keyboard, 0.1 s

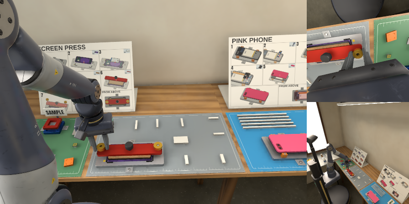R -201 544 491, 0 100 -1, -99 0 -15, 29. Base. Camera 596, -3 60 80, 100 4 0

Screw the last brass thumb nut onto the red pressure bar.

> x6
